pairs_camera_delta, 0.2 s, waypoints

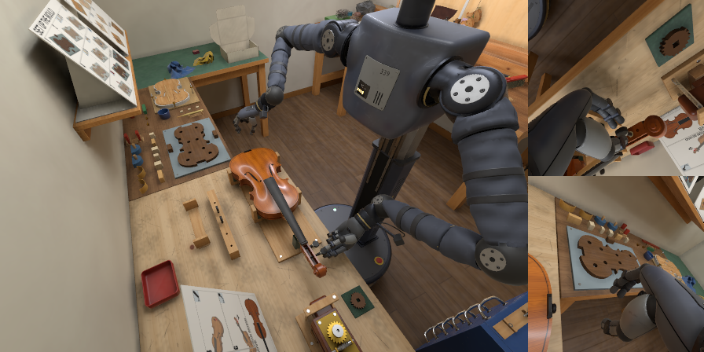R -84 -202 1106, -11 64 76, -97 -24 6, 41, tips 15 19 125, 24 75 126, 7 75 125, -10 40 66, -22 39 60. L 196 234 772, -91 32 -26, -2 -66 -75, 17, tips 15 -30 124, 23 -62 126, 6 -62 125, -10 -42 58, -22 -40 52. Base. Camera 1610, -6 -68 -73

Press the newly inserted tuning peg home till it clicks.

R: grip=-1 thumb thumb_x=+0 thumb_y=+0 thumb_z=+0 index index_x=+1 index_y=+0 index_z=+0 middle middle_x=+0 middle_y=+0 middle_z=+0 ring ring_x=+0 ring_y=+0 ring_z=+0 little little_x=+0 little_y=+0 little_z=+0 | L: position x=+8 y=-3 z=+2 rotation rx=-0.4 ry=+0.5 rz=-0.4 grip=+1 thumb thumb_x=+0 thumb_y=-1 thumb_z=+0 index index_x=+0 index_y=-2 index_z=-1 middle middle_x=+0 middle_y=-2 middle_z=+0 ring ring_x=+0 ring_y=+3 ring_z=+4 little little_x=+1 little_y=+2 little_z=+4 | base forward=+0 left=+0 turn_left=+0.0
